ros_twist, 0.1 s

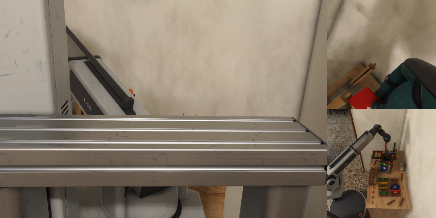R 708 349 1200, -3 -4 -100, 100 -6 -2, 0, tips 16 40 121, 21 54 120, 6 53 123, -8 30 72, -17 30 64. Base. Camera -527 5 1492, 94 -6 -33, -5 -100 3

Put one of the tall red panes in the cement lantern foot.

twist: {linear: {x: -0.008, y: 0.001, z: -0.074}, angular: {x: 0.00, y: 0.00, z: 0.00}}
gripper: {position: 0.000}
thumb: {thumb_x: 0.000, thumb_y: 0.000, thumb_z: 0.000}
index: {index_x: 0.000, index_y: 0.000, index_z: 0.000}
middle: {middle_x: 0.000, middle_y: 0.000, middle_z: 0.000}
ring: {ring_x: 0.000, ring_y: 0.000, ring_z: 0.000}
little: {little_x: 0.000, little_y: 0.000, little_z: 0.000}
cmd_vel: {linear: {x: 0.000, y: 0.000}, angular: {z: 0.00}}
